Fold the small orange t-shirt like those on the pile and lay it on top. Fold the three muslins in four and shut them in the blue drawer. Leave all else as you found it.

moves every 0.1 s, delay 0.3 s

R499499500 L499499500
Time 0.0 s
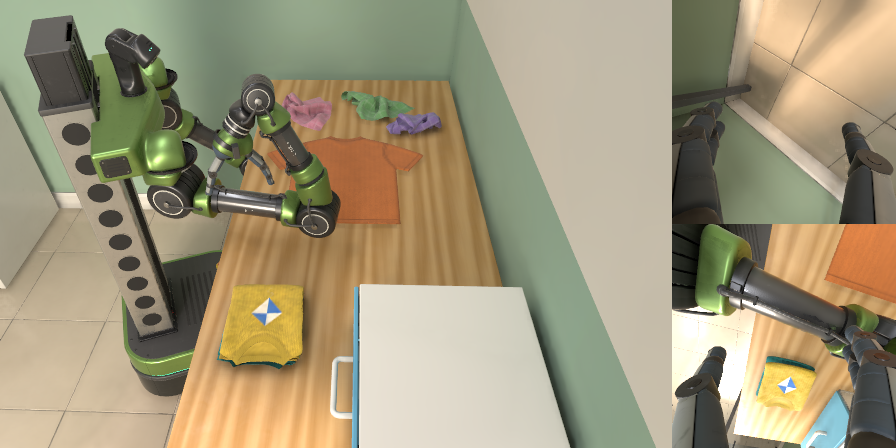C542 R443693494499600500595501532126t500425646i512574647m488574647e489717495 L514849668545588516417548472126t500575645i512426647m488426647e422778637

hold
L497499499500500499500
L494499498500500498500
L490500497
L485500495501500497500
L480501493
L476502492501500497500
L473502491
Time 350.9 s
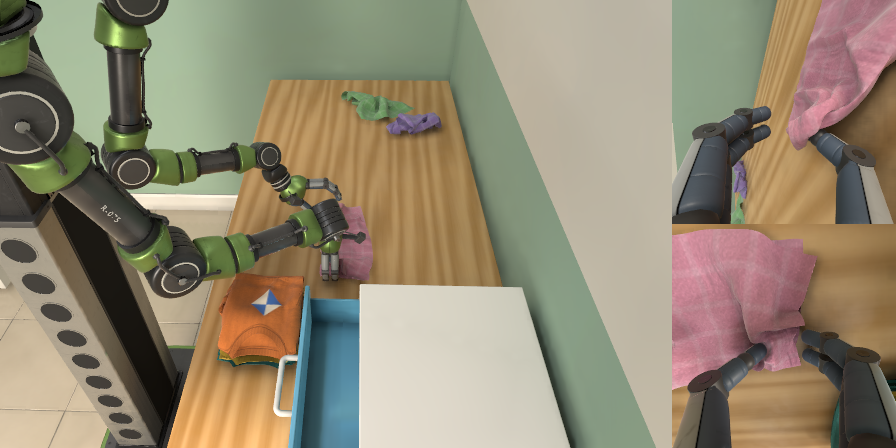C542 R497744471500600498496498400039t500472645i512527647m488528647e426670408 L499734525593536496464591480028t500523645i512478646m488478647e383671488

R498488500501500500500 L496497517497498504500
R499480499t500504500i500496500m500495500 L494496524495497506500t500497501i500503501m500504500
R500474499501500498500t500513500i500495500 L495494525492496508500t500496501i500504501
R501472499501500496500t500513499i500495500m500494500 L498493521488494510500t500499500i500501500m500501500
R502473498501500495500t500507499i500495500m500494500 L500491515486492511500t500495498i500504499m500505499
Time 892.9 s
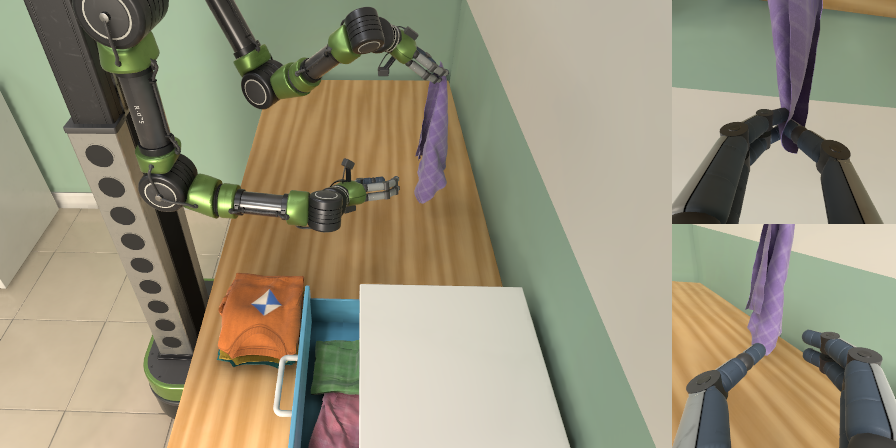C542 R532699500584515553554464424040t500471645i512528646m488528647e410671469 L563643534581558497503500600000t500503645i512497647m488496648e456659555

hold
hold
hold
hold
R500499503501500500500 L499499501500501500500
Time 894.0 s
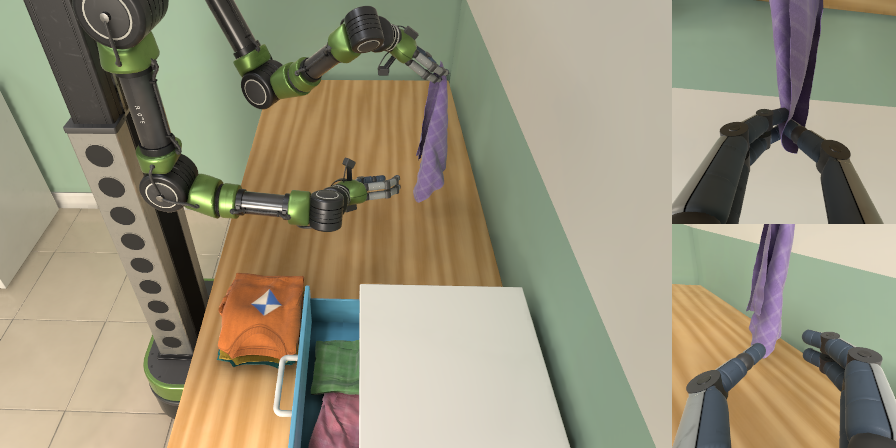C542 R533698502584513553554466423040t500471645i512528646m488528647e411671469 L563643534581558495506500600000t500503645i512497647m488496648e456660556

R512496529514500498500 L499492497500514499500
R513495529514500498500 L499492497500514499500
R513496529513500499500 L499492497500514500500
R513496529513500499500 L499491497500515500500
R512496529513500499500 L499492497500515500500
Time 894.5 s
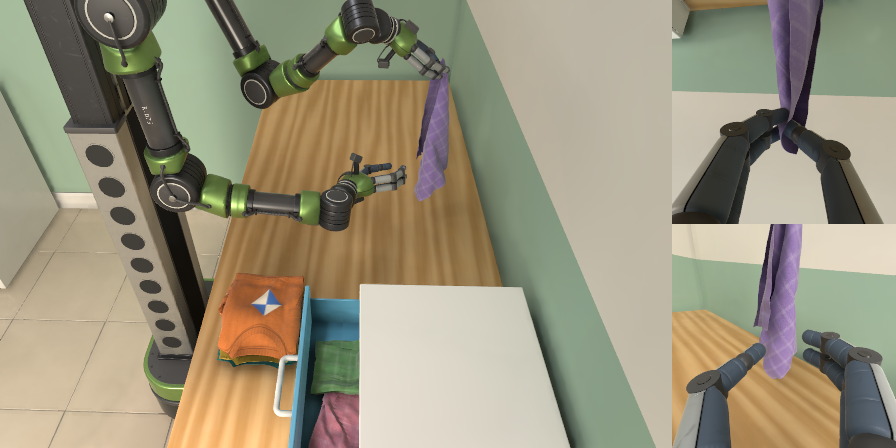C542 R538697512584502555554478419040t500471645i512528646m488528647e417671468 L563640533579558481524500597000t500503645i512497647m488496648e455661558

R511496527513500498500 L499492497500514500500
R510496524511500499500 L499493498500512500500
R507497518508500499500 L499494498500509499500
R505498512506500499500 L499496499499506499500
R501499507 L498497499
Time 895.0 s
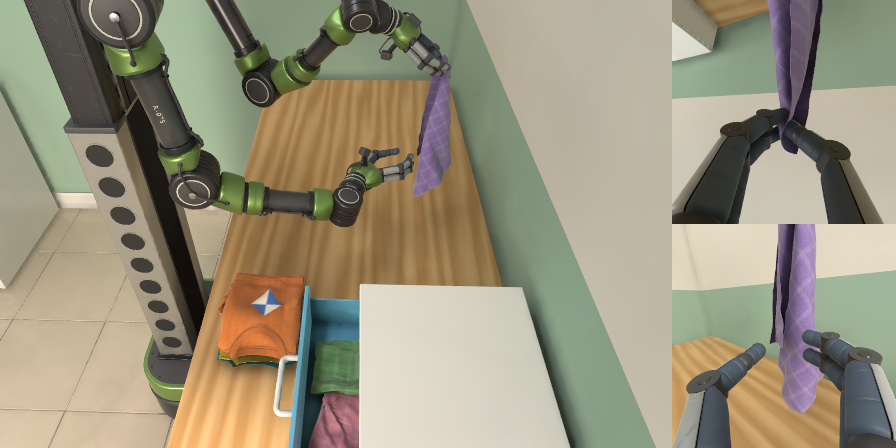C542 R544695524584490554553494416040t500471645i512528646m488528647e425670470 L563637531573558465543500590000t500503645i512498646m488496648e455661561

hold
hold
R499499500
hold
hold
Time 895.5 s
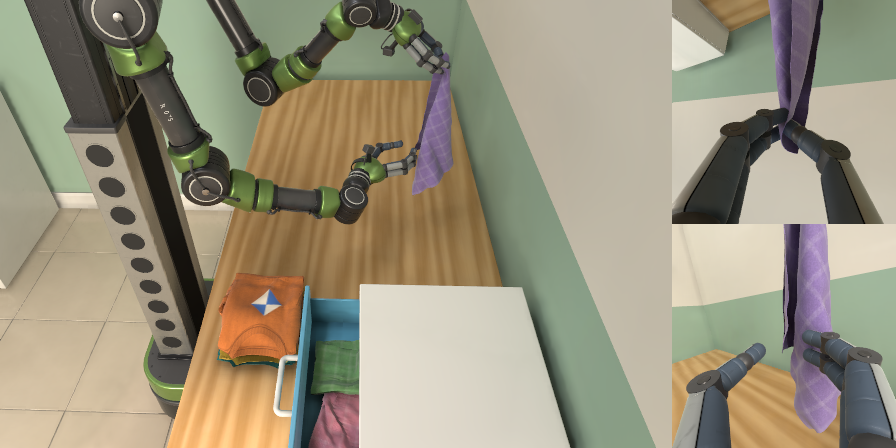C542 R546694529584485553553500415040t500471645i512528646m488528647e430670471 L563636530570558458551500586000t500503645i512498646m488496648e456661562

hold
hold
hold
hold
hold
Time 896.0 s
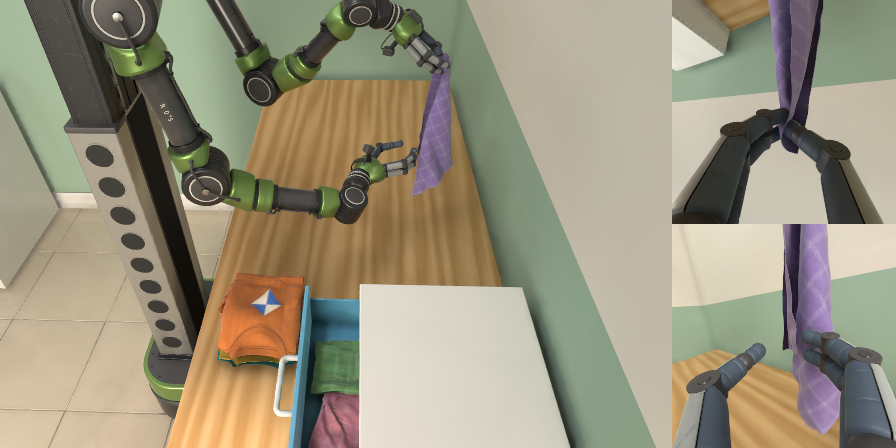C542 R546694529584485553553500415040t500471645i512528646m488528647e430669471 L563635530570558458551500586000t500503645i512498646m488496648e456661563

hold
hold
hold
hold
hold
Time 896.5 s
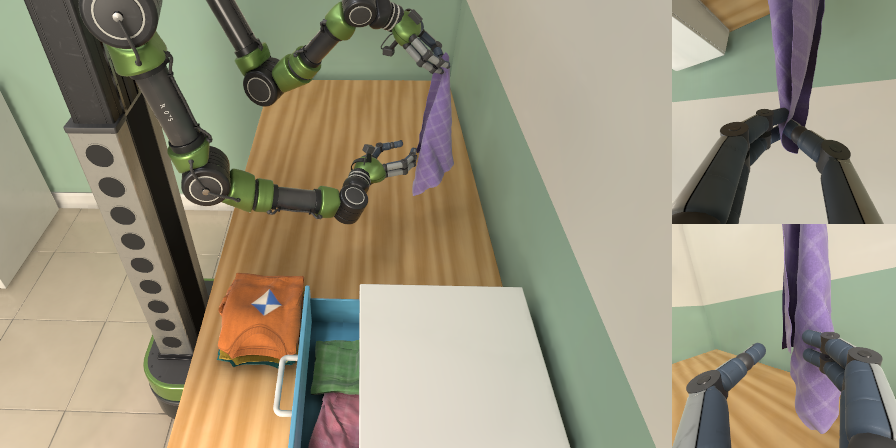C542 R546694529584485553553500415040t500471645i512528646m488528647e430669471 L563635530570558458551500586000t500503645i512498646m488496648e456661563

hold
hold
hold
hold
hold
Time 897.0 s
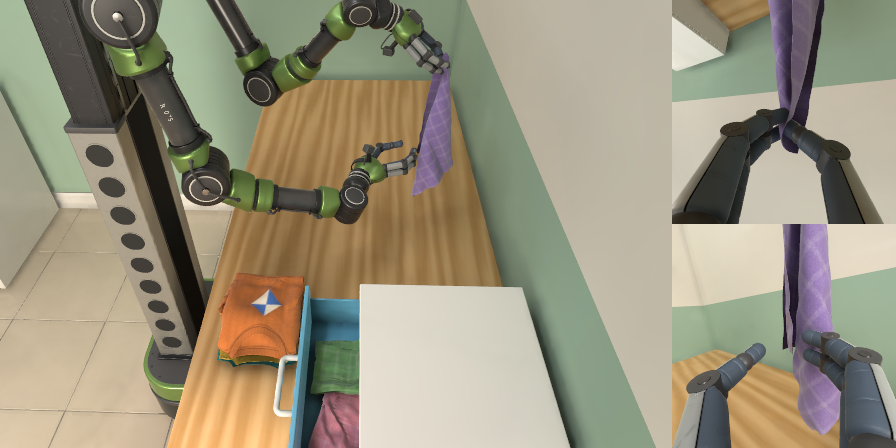C542 R546694529584485553553500415040t500471645i512528646m488528647e430670471 L563635530570558458551500586000t500503645i512498646m488496648e456661563

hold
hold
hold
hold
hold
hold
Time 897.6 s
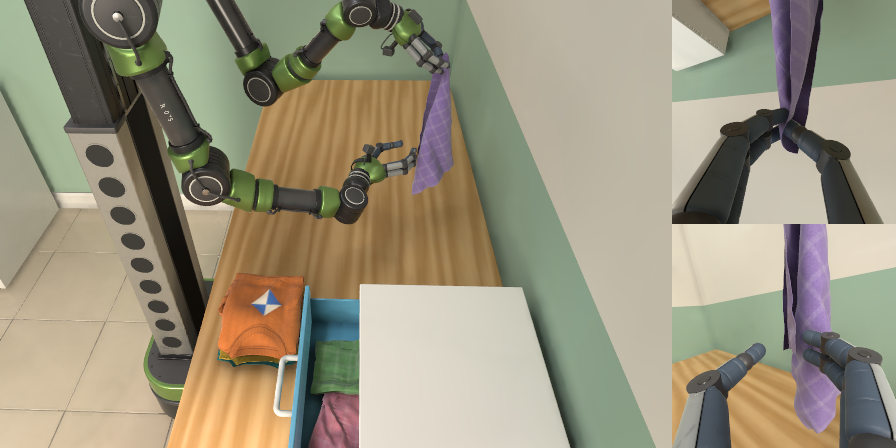C542 R546694529584485553553500415040t500471645i512528646m488528647e430670471 L563635530570558458551500586000t500503645i512498646m488496648e456661563

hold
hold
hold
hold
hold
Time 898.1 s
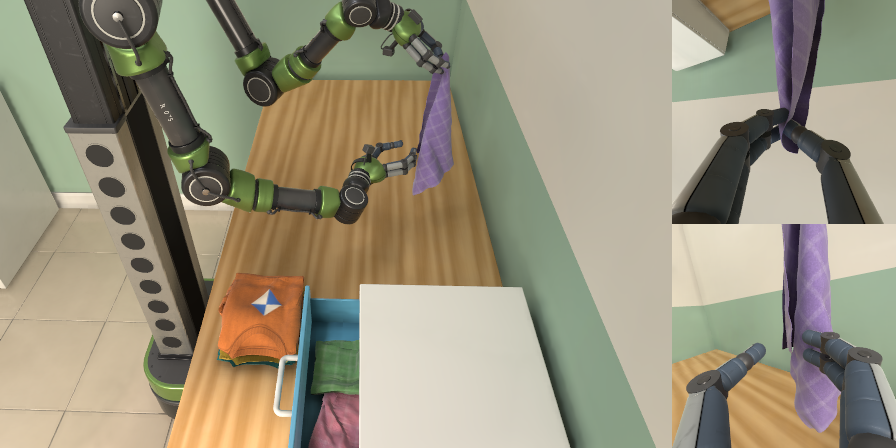C542 R546694529584485553553500415040t500471645i512528646m488528647e430670471 L563635530570558458551500586000t500503645i512498646m488496648e456661563

R503499502t500502500i500498500m500498500
R506499504t500504499m500497499
R510499506t500503500i500497500m500497500
R511500508t500504499m500497499
R512500509t500511497i500492498m500491498
R511500509t500504500i500496500m500496500
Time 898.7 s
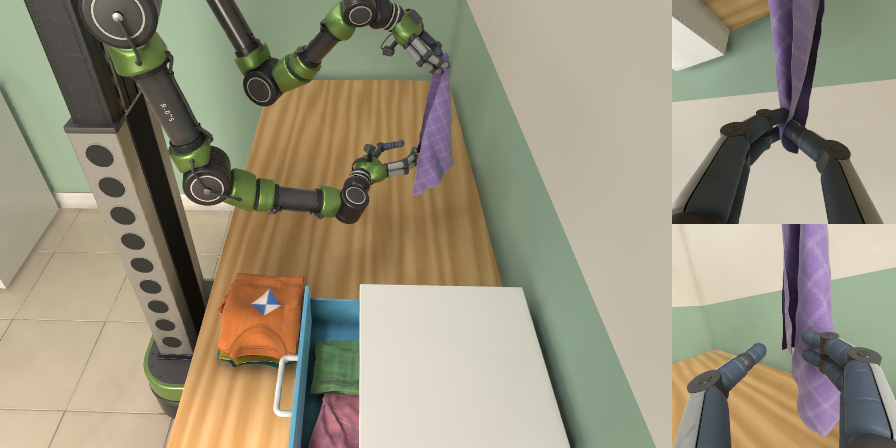C542 R547694529584485553553500415037t500472645i512527646m488527646e431669472 L563635530570558458551500586000t500503645i512498646m488496648e456661563

R510500509t500502501i500496501m500497501
R510499508t500500502i500498501m500498501
R509499508t500503501i500496501m500497501
R508498507t500502500i500498500m500498500
R506499504t500509497i500492498m500493498
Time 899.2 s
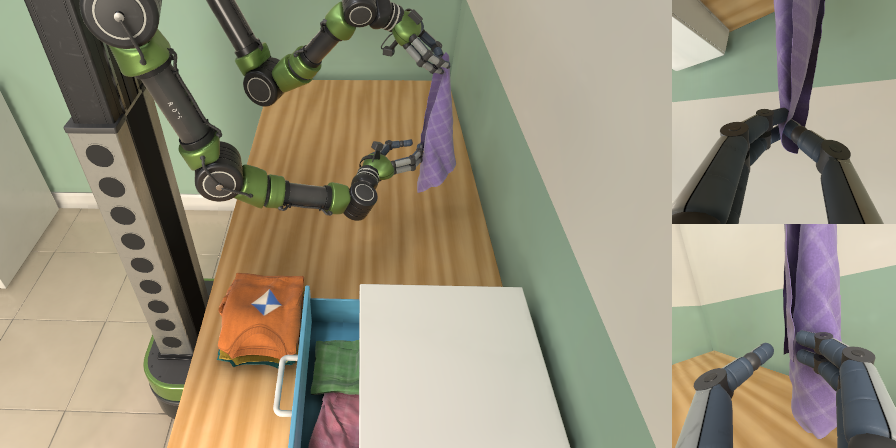C542 R552695533584485553553500415025t500479644i512521646m488521646e437668473 L563636530570558458551500586000t500503645i512498646m488496648e456661563

R504498501t500505500i500495500m500495500
R503499499
R501499497t500501502i500497501m500497501
R501499497t500503501i500495500m500496500
R501499497t500504500i500495500m500495500
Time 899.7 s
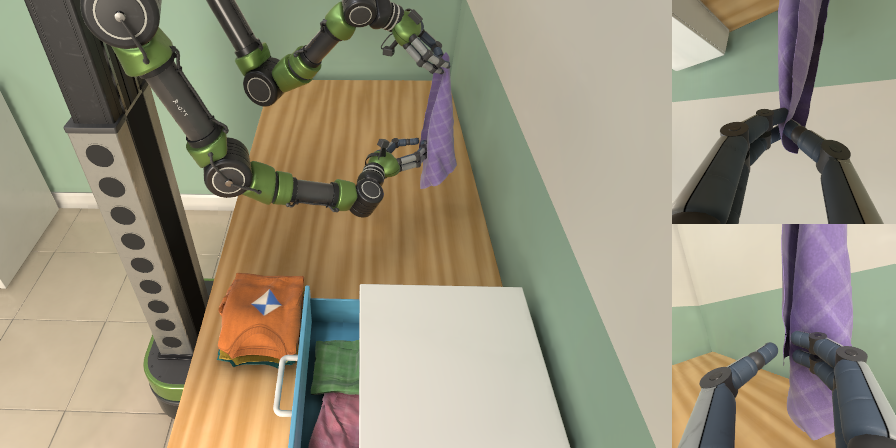C542 R556694535584485553553500415012t500486644i512515646m488515646e442666475 L563636530570558458551500586000t500503645i512498646m488496648e456661563

R501499498500503500500t500505500i500495500m500495500
R500499499501505501500t500505500i500495500m500495500
R499499500501505501500t500505500i500495500m500495500
Rt500505500i500495500m500495500
Rt500505500i500494500m500495500
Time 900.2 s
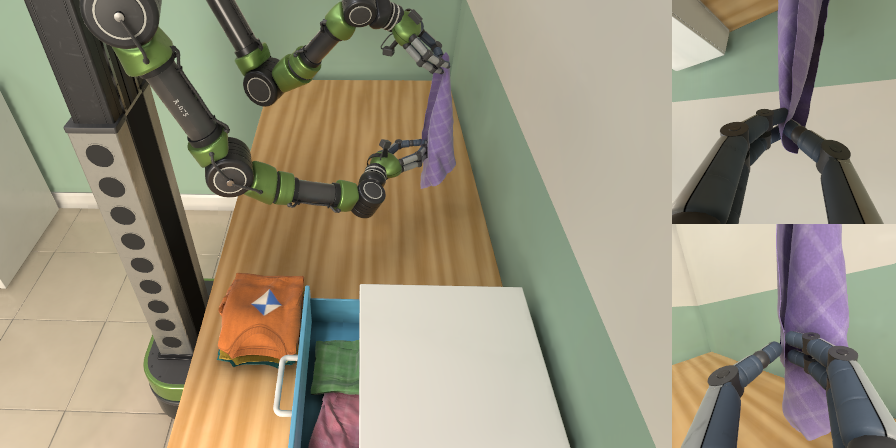C542 R557694534584485552553500415003t500490645i512509647m488510647e442666474 L563635530570558458551500586000t500503645i512498646m488496648e456661563

Rt500506499i500494499m500494499
R499500500t500507497i500494497m500495498
Rt500517491i500487493m500487494
Rt500524486i500480490m500481491
Rt500525484i500479489m500480489
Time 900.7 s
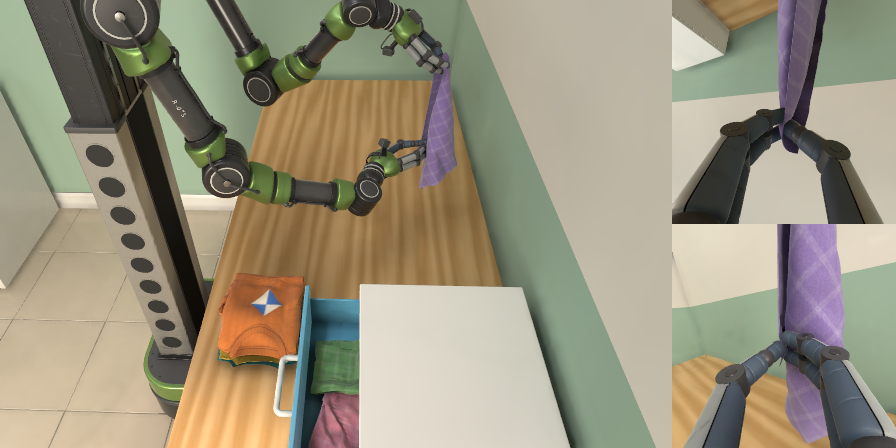C542 R557694534586485548549501413000t500493647i512505648m488506648e440667475 L563635530570558458551500586000t500503645i512498646m488496648e456661563

Rt500525485
Rm500481490
L499499500
hold
hold
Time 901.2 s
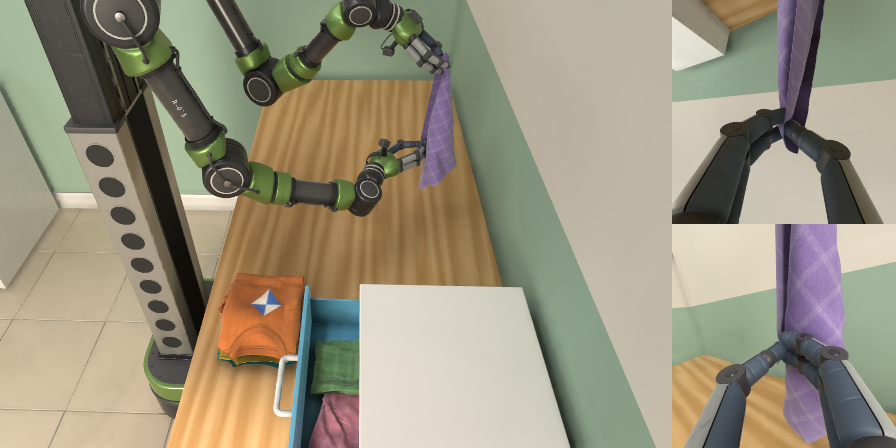C542 R557694534586485548549501413000t500496646i512504647m488503647e440667475 L563636530570558458551500586000t500503645i512498646m488496648e456661563

hold
hold
hold
hold
hold
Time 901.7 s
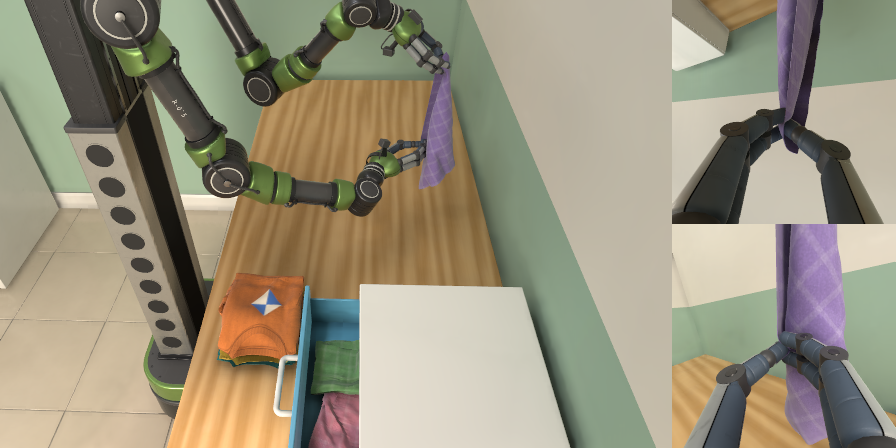C542 R557694534586485548549501413000t500496646i512504647m488503647e440667475 L563636530570558458551500586000t500503645i512498646m488496648e456661563

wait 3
R499499499499501499500 L498499501499499500500
R499499497497502498500 L498499503498498500500
R500499494495504497500 L498500505495496499500
R501498490493506496500 L498500508492494499500
R502497487491508496500 L497500510489492498500
R502497485489509495500 L497500512487491498500
R502495484489509494500 L497501512486490498500
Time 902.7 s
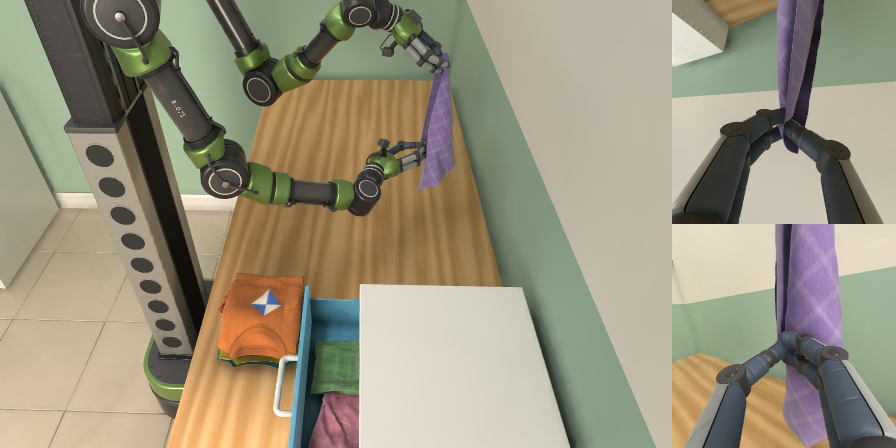C542 R557694532587485546547497412000t500496646i512504647m488503647e440667474 L563636531572556458548503588000t500503645i512498646m488496648e455661563

R502495483488510494500 L497501512485489498500
R501495483488510494500 L497502511485489498500
R501494483488510494500 L497502511485489498500
R501494484488510494500 L497502511486489497500m500521489
R501492484488510493500 L496503511486489497500
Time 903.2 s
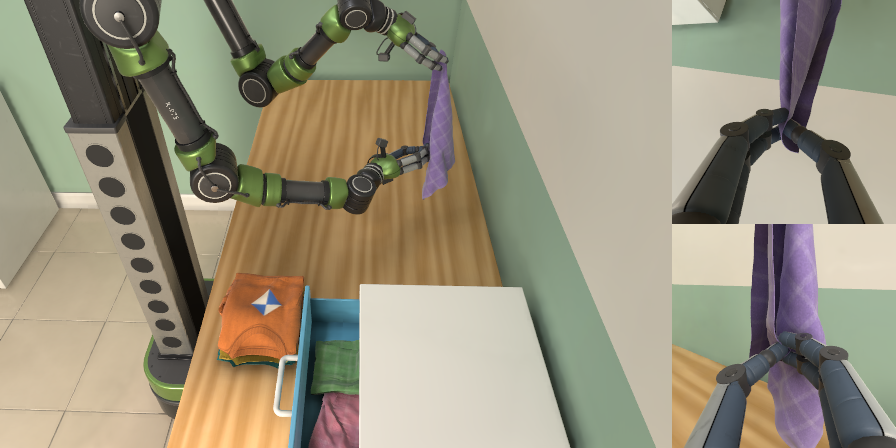C542 R559693526591485537534480408000t500496645i512503647m488503647e434669473 L563636536579546459536519591000t500503645i512497647m488496648e452663565

R501492484488510493500 L497503510485489497500
R500492484489510494500 L497503510485489498500
R500491484489510494500 L497503510485489498500
R499492484488510494500t500523486 L497503509485489498500
R500491484488510493500 L497504509485489498500
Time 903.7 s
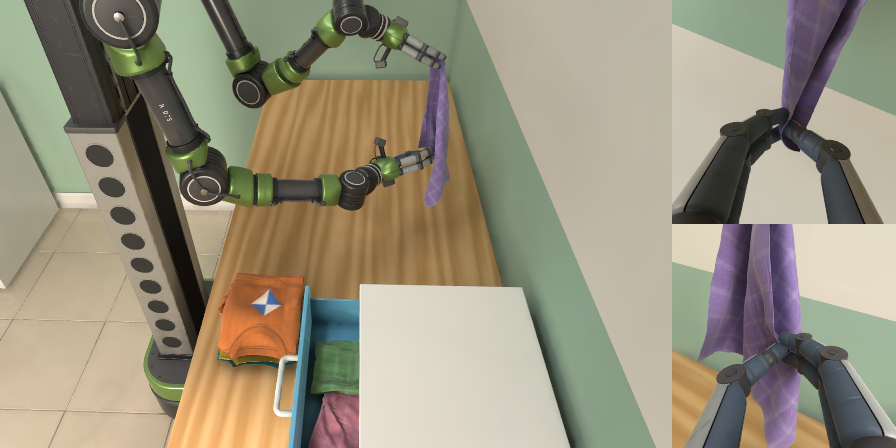C542 R559691519595482527519461410000t500496645i512503647m488503647e429670472 L562637540586535463523538590000t500503645i512497647m488497648e447665567

R500490485488510493500 L497504508485490498500
R500490485488510494500 L497504508486490498500
R499490485488509495500 L497504508485490498500
R499489484486507498500 L497505508484492499500
R498487483484504500500 L497506508483494499500
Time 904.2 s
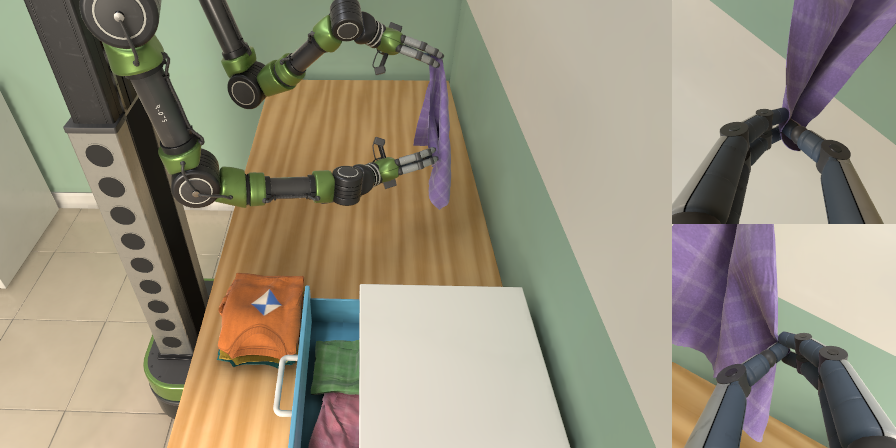C542 R560687512596477517502446416000t500496645i512503647m488503646e424670471 L561639544592525471511556582000t500503645i512497647m488497648e443667569

R498485482483503502500 L497508508483496500500
R497484482482502503500 L497510508482496500500
R497483482482502504500 L497512508482496500500
R497483482482502504500 L497513508482497500500
R497482483482502504500 L497514507482497500500
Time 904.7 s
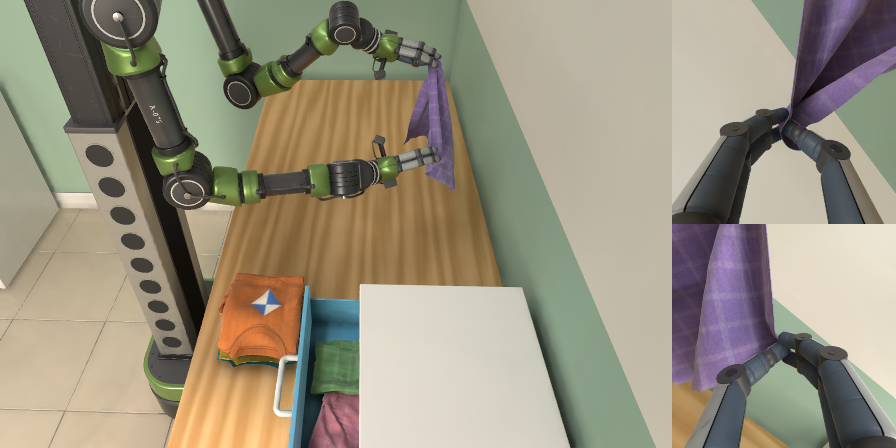C542 R559682505597479515496429430000t500496645i512502647m488503647e420671470 L561641547595518475504574568000t500503645i512497647m488497648e440668571

R497482484482502504500 L497515506482497500500
R497481486482502504500 L497515504483497501500
R497482488482501505500 L498514504483496502500
R497481490483501506500 L498514503484496504500
R497482491484501508500 L498514502484496506500
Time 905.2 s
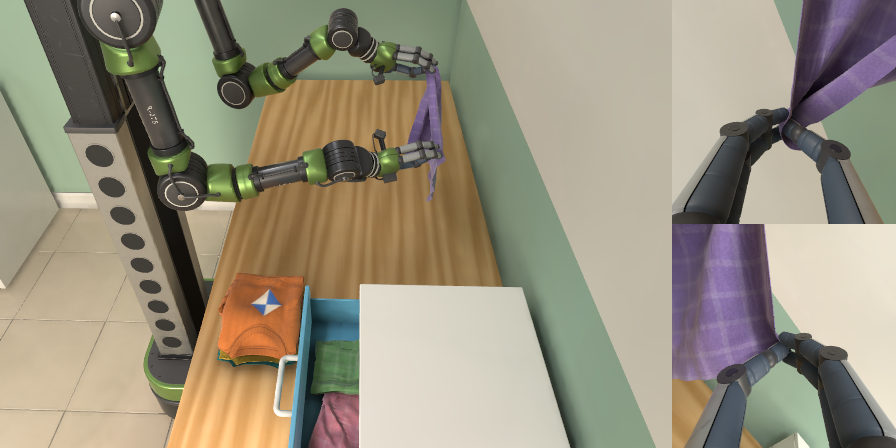C542 R559675498598489517499413451000t500497645i512502647m488503647e418671469 L560647550596512476501589546000t500503645i512497647m488497648e435669574

R497482492484502508500 L498514501485496507500
R497482493484502509500 L497514501485496508500
R497482494484502509500 L497514501485496508500
R497482494484502509500 L497514501485496508500
R497484495485501508500 L497514500486496507500
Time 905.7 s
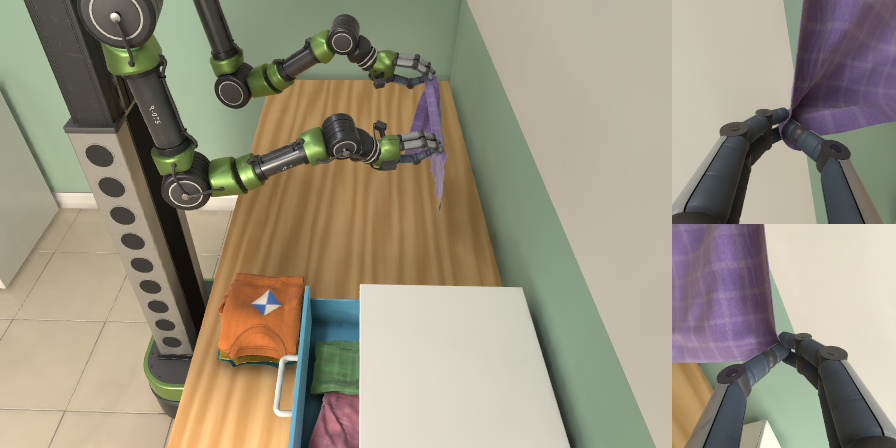C542 R558669494598503517508404473000t500497645i512503647m488503647e420671469 L560653551597513479492597525000t500503645i512497647m488497648e433670575

R498485496487501507500 L497513500487496506500
R498488498490501505500 L498510500490497505500
R498492498493501504500 L498506501
L498503500497499502500
hold
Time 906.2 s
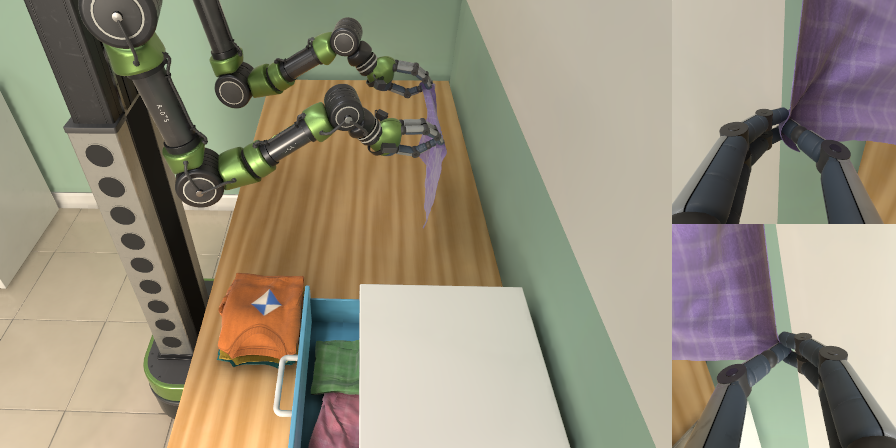C542 R557662492597518513519402494000t500498644i512503647m488504647e427670471 L559659551596519481481598504000t500503645i512497647m488497648e433670576

R499498500 L499500500
hold
hold
hold
hold
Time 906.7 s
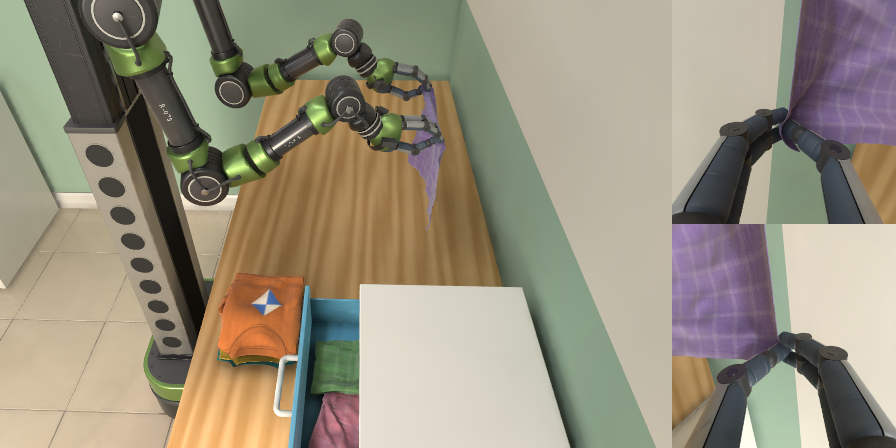C542 R557661492597521512521402498000t500498644i512503647m488503647e430670471 L559661551596521482478598500000t500503645i512497647m488497648e433670576

hold
hold
hold
hold
hold
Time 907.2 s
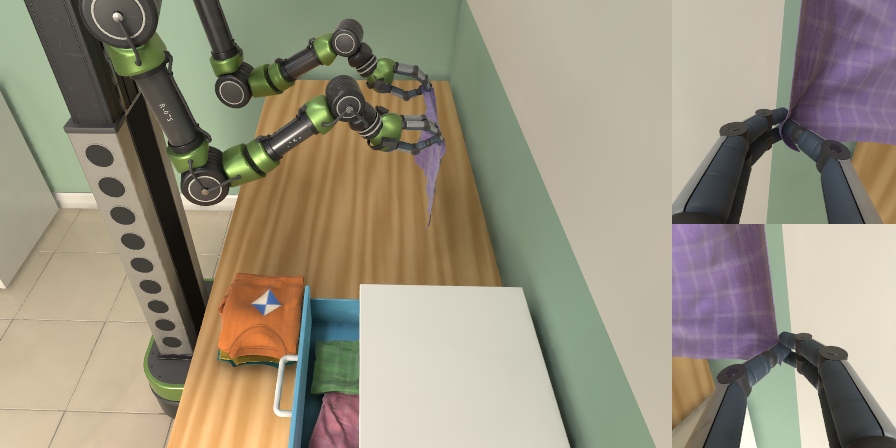C542 R557661492597521512521402498000t500498644i512503647m488503647e430670471 L559661551596521482478598500000t500503645i512497647m488497648e433670576

hold
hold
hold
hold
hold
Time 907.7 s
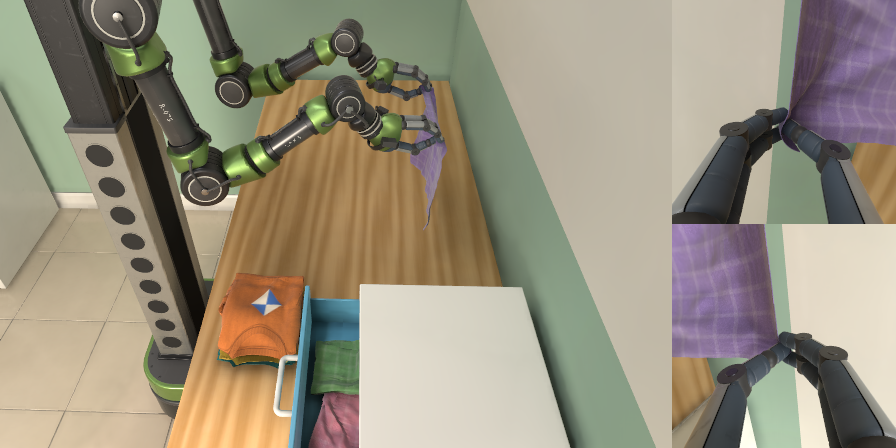C542 R557661492597521512521402498000t500498644i512503647m488504647e430670471 L559661551596521482478598500000t500503645i512497647m488497648e433670576

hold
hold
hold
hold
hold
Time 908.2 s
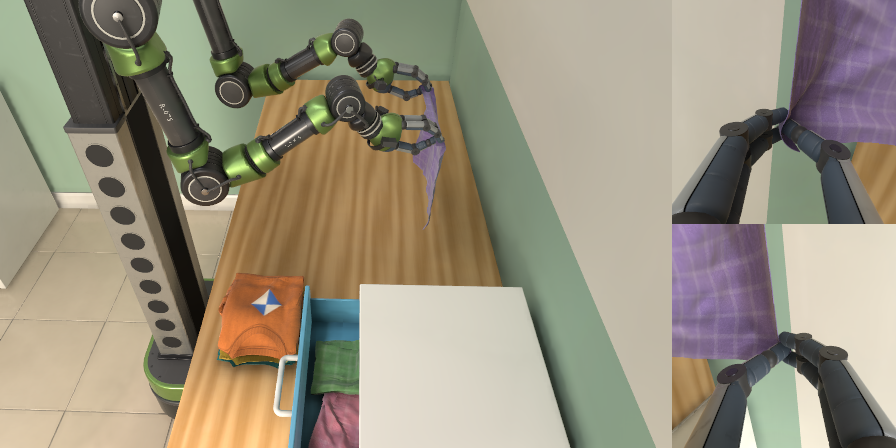C542 R557661492597521512521402498000t500498644i512503647m488503647e430670471 L559661551596521482479598500000t500503645i512497647m488497648e433670576

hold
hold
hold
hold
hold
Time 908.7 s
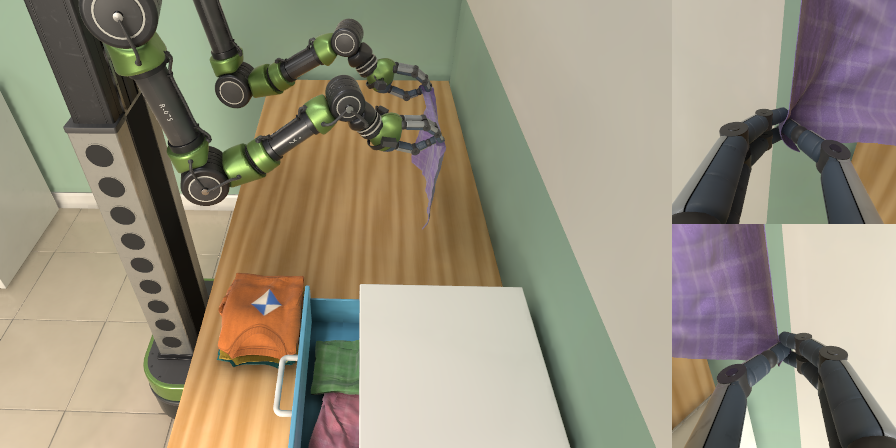C542 R557661492597521512521402498000t500498644i512503647m488504647e430670471 L559661551596521482479598500000t500503645i512497647m488497648e433670576

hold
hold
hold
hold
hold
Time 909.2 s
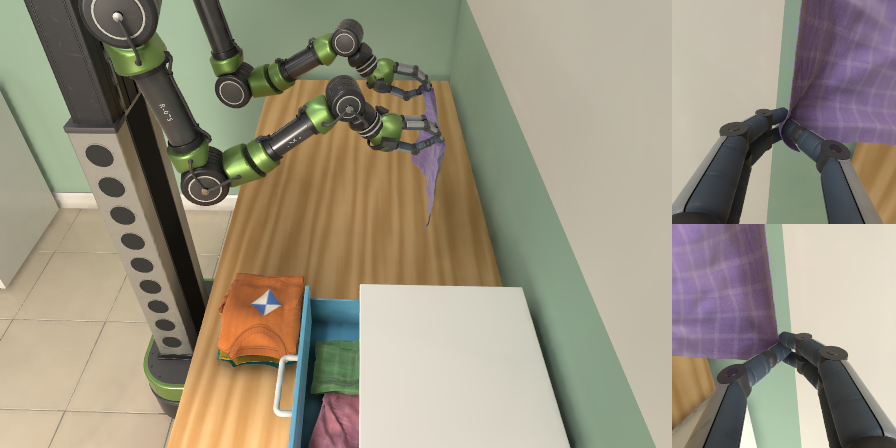C542 R557661492597521512521402498000t500498644i512503647m488503647e430670471 L559661551596521482479598500000t500503645i512497647m488497648e433670576

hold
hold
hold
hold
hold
